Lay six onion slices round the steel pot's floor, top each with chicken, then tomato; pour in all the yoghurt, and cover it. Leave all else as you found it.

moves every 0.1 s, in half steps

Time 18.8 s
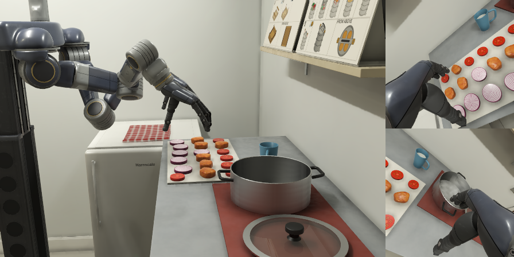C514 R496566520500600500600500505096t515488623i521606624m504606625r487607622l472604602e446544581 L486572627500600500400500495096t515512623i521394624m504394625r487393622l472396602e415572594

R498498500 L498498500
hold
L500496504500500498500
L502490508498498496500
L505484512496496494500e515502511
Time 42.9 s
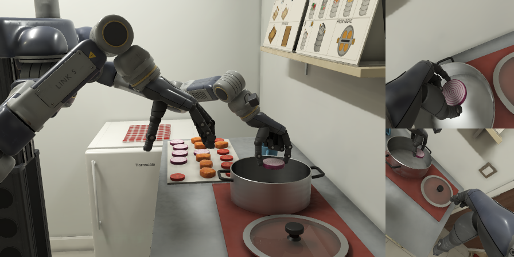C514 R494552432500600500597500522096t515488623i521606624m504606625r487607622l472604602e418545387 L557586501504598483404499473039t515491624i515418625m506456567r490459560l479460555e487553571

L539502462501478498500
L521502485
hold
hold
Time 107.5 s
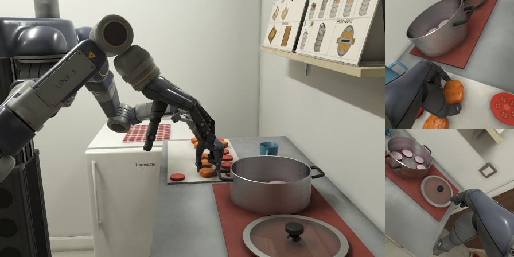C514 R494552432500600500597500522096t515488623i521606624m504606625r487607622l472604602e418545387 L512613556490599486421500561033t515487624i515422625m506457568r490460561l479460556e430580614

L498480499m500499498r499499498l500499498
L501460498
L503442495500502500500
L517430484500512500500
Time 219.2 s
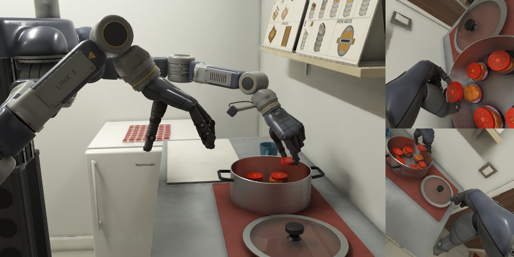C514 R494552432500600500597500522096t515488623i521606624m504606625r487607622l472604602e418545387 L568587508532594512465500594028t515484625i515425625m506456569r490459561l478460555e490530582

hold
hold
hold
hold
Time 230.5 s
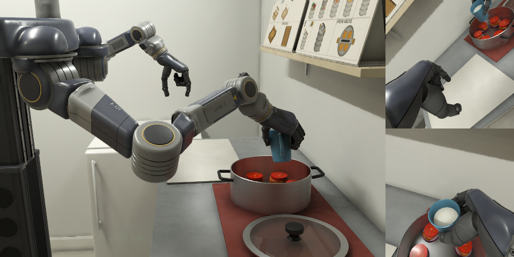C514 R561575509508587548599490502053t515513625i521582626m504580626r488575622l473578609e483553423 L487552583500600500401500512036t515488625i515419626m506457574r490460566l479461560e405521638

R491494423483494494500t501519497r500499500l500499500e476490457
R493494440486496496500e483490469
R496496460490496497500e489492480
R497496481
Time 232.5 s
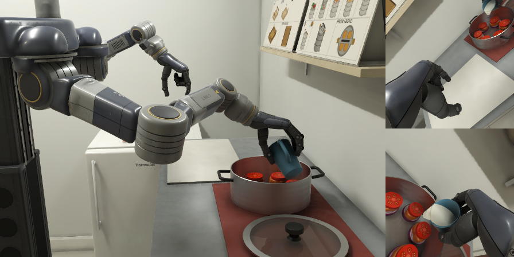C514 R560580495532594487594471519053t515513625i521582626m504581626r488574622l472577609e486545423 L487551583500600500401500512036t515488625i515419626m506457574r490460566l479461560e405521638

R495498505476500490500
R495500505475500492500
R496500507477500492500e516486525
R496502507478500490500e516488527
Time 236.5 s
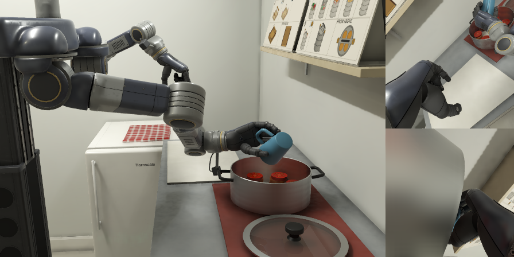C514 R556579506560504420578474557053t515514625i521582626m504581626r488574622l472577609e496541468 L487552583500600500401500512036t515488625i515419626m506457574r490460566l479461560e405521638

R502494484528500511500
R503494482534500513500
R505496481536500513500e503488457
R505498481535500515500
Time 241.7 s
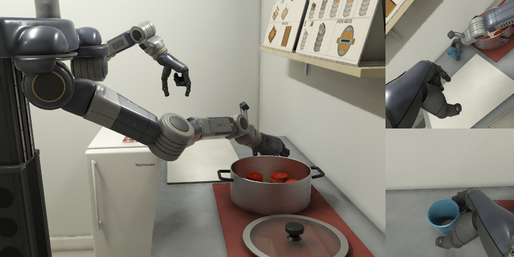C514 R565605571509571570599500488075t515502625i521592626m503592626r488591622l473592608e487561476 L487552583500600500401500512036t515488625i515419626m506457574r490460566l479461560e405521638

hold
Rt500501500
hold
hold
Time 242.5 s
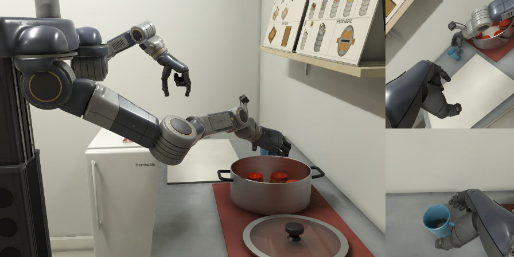C514 R564596564509571570599500487082t515498625i521595626m504595626r488595622l473593608e489561468 L487552583500600500401500512036t515488625i515419626m506457574r490460566l479461560e405521638

R492426436498500501500t500511500i500489500m500489500r500489500l500494501e508490436
R491422430496500501500t500511500i500489500m500489500l499495501e509484434
R491426421489500501500t500503500i500499500m500500499r500496500l499502499e508476436
R491434415485498502500t500509500i500497500m500499499r500498500l499502499e509470440
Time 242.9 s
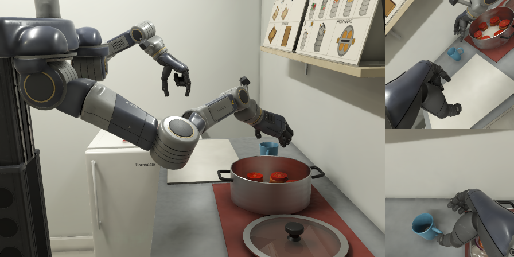C514 R563581548509575566599500487064t515508625i521586626m504587625r488585622l473583611e490558453 L487551583500600500401500512036t515488625i515419626m506457574r490460566l479461560e405521638

R493444409481498503500t500499500i500500499l499503498e505468441
R492454403479500503500t500506500i500495500m500495500l499502498e502470443
R491470399478500505500t500499500i500499500m500497501l499505498e497474441
R492486397478498505500t500505499i500497500m500499500l499502499e490480442
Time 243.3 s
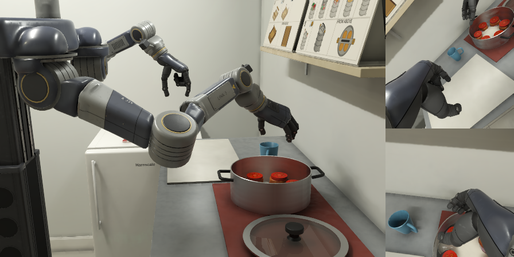C514 R561573527507584553599500487056t515512625i521583626m504583625r488584622l472586609e490552440 L487551583500600500401500512036t515488625i515419626m506457574r490460566l479461560e405521638

R492500395478498505500t499498500i500501500e484486442
R492512395479500503500i500501500l500499500e480492443
R492520397479500503500e477496446
R493524399479500503500t500499500e476496450
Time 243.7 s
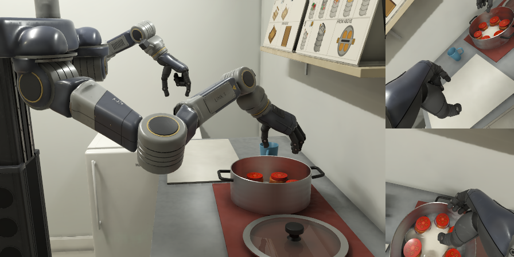C514 R560577504505592539599500487058t515510625i521583625m504584625r488584622l472585609e486550427 L487551583500600500401500512036t515488625i515419626m506457574r490460566l479461560e405521638

R493526399479500503500
R491528399478500505500
R491530400478500505500
R493530401479500503500e469496459
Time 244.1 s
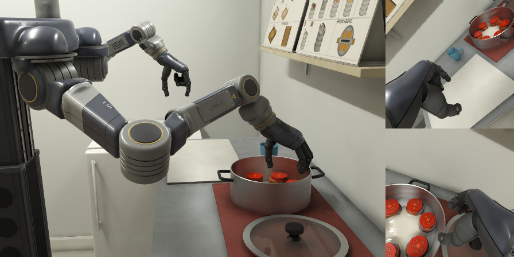C514 R559582484503597525599500487058t515510625i521583625m504584625r488584622l472585609e479551417 L487551583500600500401500512036t515488625i515419626m506457574r490460566l479461560e405521638

R493532401479500503500e469492459
R493530401479500503500e468496463
R492530403479500503500e471498470
R491528407479500503500e470498472
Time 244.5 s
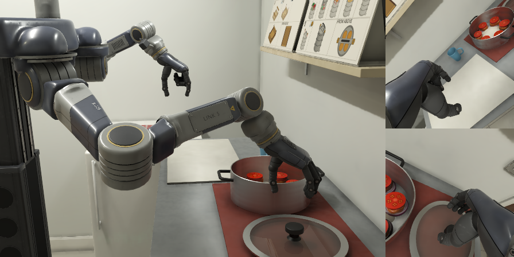C514 R558590459501600508599500487058t515510625i521583625m504584625r488584622l472586609e472550408 L487551583500600500401500512036t515488625i515419626m506457574r490460566l479461560e405521638

R493522424483500502500e478498480
R496516445487500501500e485498486
R497508472
hold
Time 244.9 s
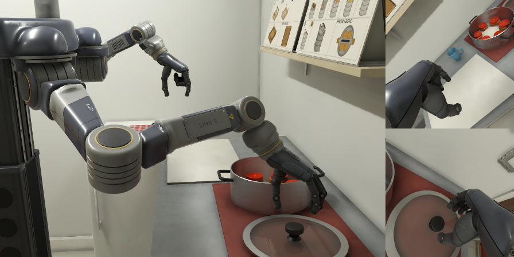C514 R557594449500600500599500487058t515510625i521583625m504584625r488584622l472586609e468550404 L487551583500600500401500512036t515488625i515419626m506457574r490460566l479461560e405521638

hold
hold
R498498499
R498498499
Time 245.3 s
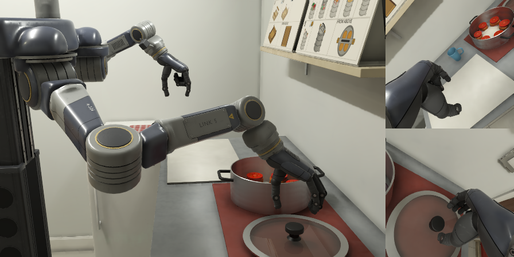C514 R557594449500600500599500487058t515510625i521583625m504584625r488584622l472586609e468550404 L487551583500600500401500512036t515488625i515419626m506457574r490460566l479461560e405521638

hold
R498498501
hold
hold
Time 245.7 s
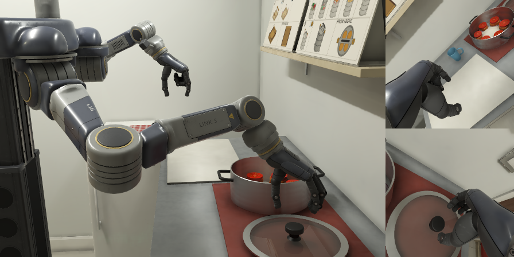C514 R557593449500600500599500487058t515510625i521583625m504584625r488584622l472586609e468550404 L487551583500600500401500512036t515488625i515419626m506457574r490460566l479461560e405521638

hold
R499522498
R501544498
R501550498
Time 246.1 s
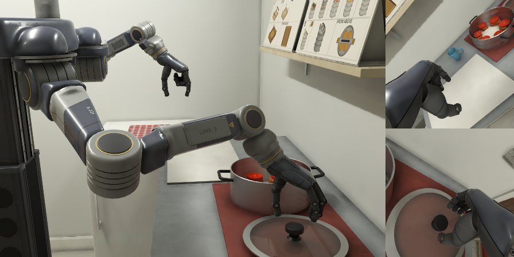C514 R558600449500600500599500487058t515510625i521583625m504584625r488584622l472586609e468552405 L487551583500600500401500512036t515488625i515419626m506457574r490460566l479461560e405521638

R500544500500498500500t500504500i500496500m500496500r500496500l500496500
R498536499i500495500m500495500r500495500l500495500
R498528501500500500500t500504500i500495500r500495500
R496516499t500504500i500495500m500495500r500495500l500496500
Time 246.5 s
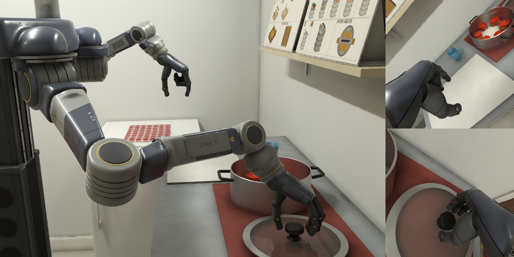C514 R558607449500600500599500488050t515514625i521578625m504579625r488579622l472581609e467557407 L487551583500600500401500512036t515488625i515419626m506457574r490460566l479461560e405521638

Rt500504500i500495500m500495500r500495500l500496500
R498498499t500504500i500495500r500495500l500495500
Rt500504500i500495500m500496500r500495500l500495500e504492499
Rt500504500i500495500m500496500r500495500l500495500
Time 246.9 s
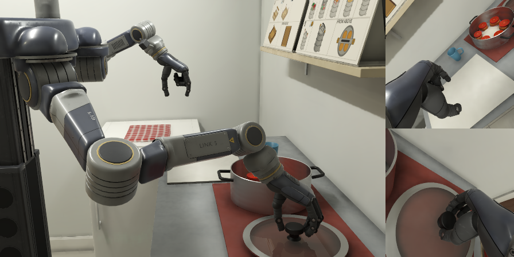C514 R558607449500600500599500488040t515518625i521573626m504574625r488574622l472575609e467556407 L487551583500600500401500512036t515488625i515419626m506457574r490460566l479461560e405521638

Rt500505500i500495500m500496500r500495500l500495500
Rt500501500i500499500m500496501r500495500l500495500
Rt500506499i500497499m500499500r500496500
Rt501517496i500491498m500497499
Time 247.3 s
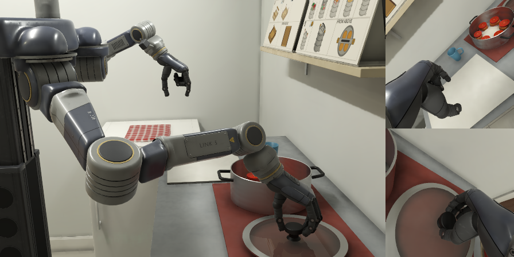C514 R558607449500600500599500488036t515520625i521571625m504572626r488567622l472569609e467556406 L487551583500600500401500512036t515488625i515419626m506457574r490460566l479461560e405521638

Rt502527492i500486496m500495497
Rt503529491i499484496m500493497
Rt503529491i499483495m500491497r500498500l500498500
R498496499t503528492
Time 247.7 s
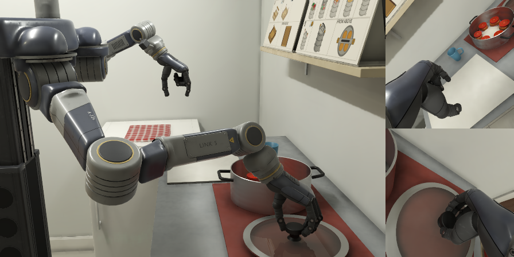C514 R558607449500600500599500488033t515523624i521571625m504572625r488565622l472568609e467556406 L487551583500600500401500512036t515488625i515419626m506457574r490460566l479461560e405521638

R498480499
R498458499i499482495
R500432500
R498414501e515458491
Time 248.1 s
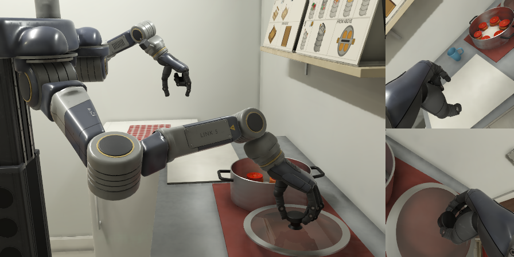C514 R558598449500600500599500488033t515523624i521571625m504572625r488565622l472567609e467553405 L487551583500600500401500512036t515488625i515419626m506457574r490460566l479461560e405521638

R497402505e518450492
R496406514e523452500
R497428545e533464515
R497452576e545474532
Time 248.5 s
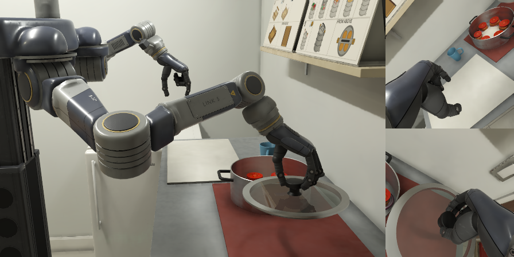C514 R557581456500600500599500488033t515523624i521571625m504572625r488565622l472567609e472544405 L487551583500600500401500512036t515488625i515419626m506457574r490460566l479461560e405521638

R494476596e549484544
R494490602e550488552
R492498603e549494558
R492498601e547496564
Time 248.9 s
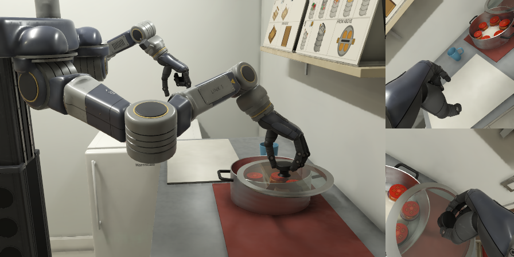C514 R556579478500600500599500488033t515523624i521571625m504572625r488565622l472567609e482541416 L487552583500600500401500512036t515488625i515419626m506457574r490460566l479461560e405521638

R492498601e546494570
R494498604t502527491e543492573
R494498602e538492576
R494498596e532494576
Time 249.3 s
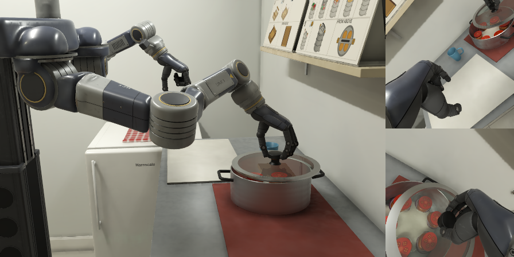C514 R555580500500600500599500488033t515523624i521571625m504572625r488565622l472567609e492540432 L487551583500600500401500512036t515488625i515419626m506457574r490460566l479461560e405521638

R493498577e523490562
R495498552
R496496524
R497496505
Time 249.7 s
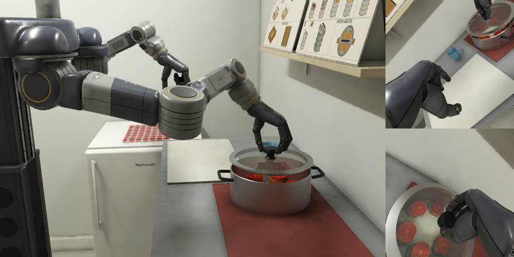C514 R555580511500600500599500488033t515523624i521571625m504572625r488565622l472567609e495539442 L487552583500600500401500512036t515488625i515419626m506457574r490460566l479461560e405521638

hold
hold
hold
hold
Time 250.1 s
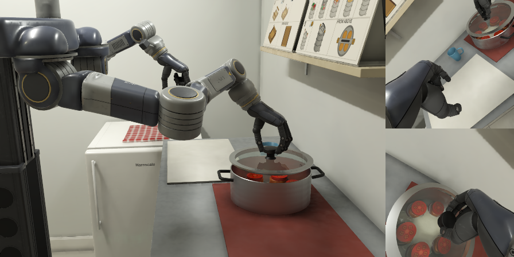C514 R555580511500600500599500488033t515523624i521571625m504572625r488565622l472567609e495539442 L487552583500600500401500512036t515488625i515419626m506457574r490460566l479461560e405521638

R497510497
R495524497
R495526497
R497518497t501527491m501490497
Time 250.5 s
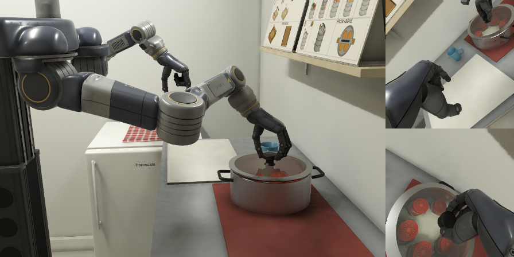C514 R554585510500600500599500488033t515523624i521571625m504572625r488565622l472567609e494541442 L487552583500600500401500512036t515488625i515419626m506457574r490460566l479461560e405521638

R499510498
R497508497
R496504499
hold
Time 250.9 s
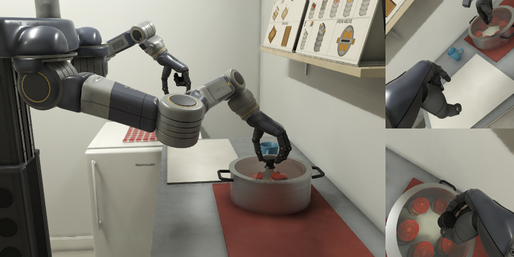C514 R554587510500600500599500488033t514523624i521571625m504572625r488565622l472567609e494543442 L487551583500600500401500512036t515488625i515419626m506457574r490460566l479461560e405521638

hold
hold
R499500498t501514497i500491498m500495499
R499498498t500501500i500500501m500499500
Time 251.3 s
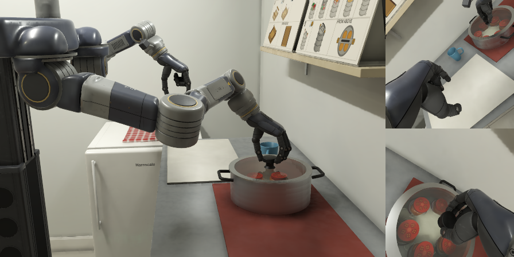C514 R554587510500600500599500488034t514523624i521571625m504572625r488565622l472567609e494543442 L487552583500600500401500512036t515488625i515419626m506457574r490460566l479461560e405521638

Rt500499500i500502500m500502500r500502500l500502500
Rt500498500i500503500m500503500r500503500l500503500
Rt500497500i500504500m500504500r500505500l500505500
Rt500492500i500507500m500507500r500512500l500512500
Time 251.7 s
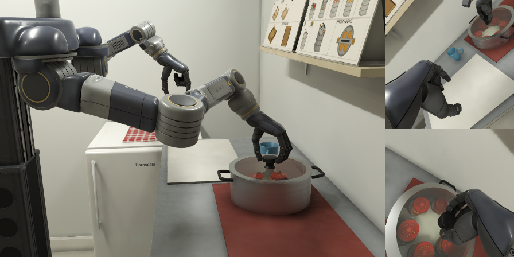C514 R554587510500600500599500488042t514519624i521575626m504576625r488569622l472571609e494543442 L487552583500600500401500512036t515488625i515419626m506457574r490460566l479461560e405521638

Rt501487500i500511500m500512500r500515500l500518500
R497494497t501490500m500508500r500514500
R497474497r500509500
R495452497m500501500r500505500l501502500
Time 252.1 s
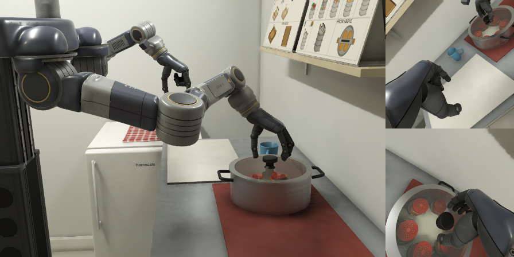C514 R554583510500600500599500488062t515508624i521585626m504585625r488585622l472588609e494542442 L487552583500600500401500512036t515488625i515419626m506457574r490460566l479461560e405521638

R485440486500498500500t500491500i500509500m500509500r500511500l501506498e504466486
R471438470500496500500t500489500i500512500m500512500r500512500l500509497
R451452448500496500500l500508497
R435468433500494500500
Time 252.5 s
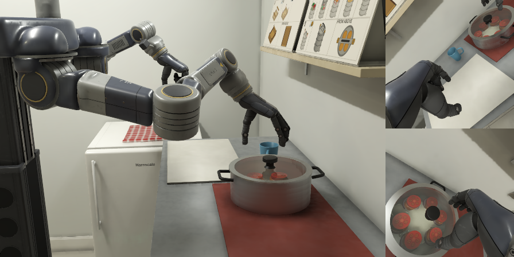C514 R547572503500600500600500490084t515498624i521597626m504596625r488597622l472596606e493537434 L487552583500600500401500512036t515488625i515419626m506457574r490460566l479461560e405521638

R430474428500492500500
R428476428499492502500e460500423
R427476430499492502500e454498424
R429476430499492502500e450502431
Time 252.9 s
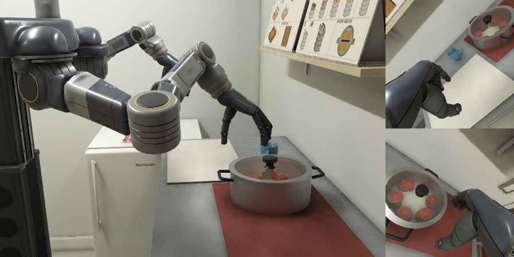C514 R534567489501600500600499496085t515497624i521597626m504597625r488597622l472598606e484537417 L487551583500600500401500512036t515488625i515419626m506457574r490460566l479461560e405521638

R431476431499492502500e445504434
R433480433499494502500e442506437
R446482447500494500500e449504452
R462488463
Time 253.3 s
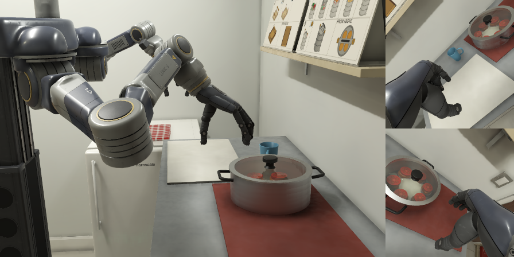C514 R520563475501600500600499501085t515497624i521597626m504597625r488597622l472598606e472538404 L487551583500600500401500512036t515488625i515419626m506457574r490460566l479461560e405521638

R480494480
hold
hold
hold
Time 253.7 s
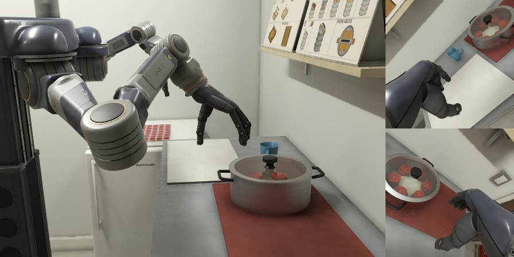C514 R518562473500600500600500501085t515497624i521597626m504597625r488597622l472598606e470539402 L487552583500600500401500512036t515488625i515419626m506457574r490460566l479461560e405521638

hold
hold
hold
hold
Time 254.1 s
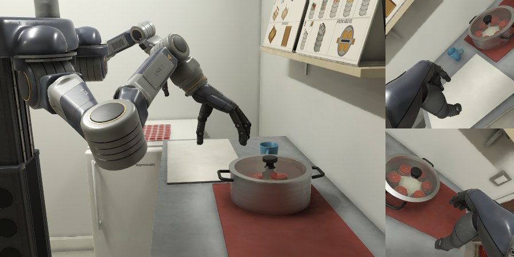C514 R518562473500600500600500501085t515497624i521597626m504597625r488597622l472598606e470539402 L487551583500600500401500512036t515488625i515419626m506457574r490460566l479461560e405521638

hold
hold
hold
hold
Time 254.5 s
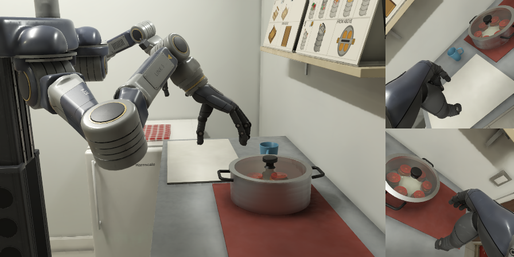C514 R518562473500600500600500501085t515497624i521597626m504597625r488597622l472598606e470539402 L487551583500600500401500512036t515488625i515419626m506457574r490460566l479461560e405521638

hold
hold
hold
hold
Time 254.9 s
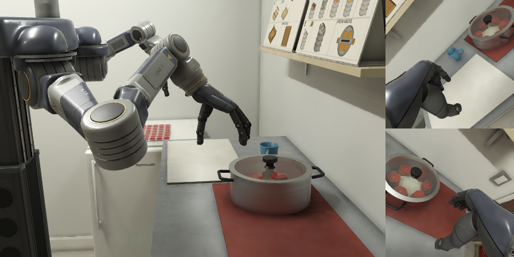C514 R518562473500600500600500501085t515497624i521597626m504597625r488597622l472598606e470539402 L487551583500600500401500512036t515488625i515419626m506457574r490460566l479461560e405521638

done
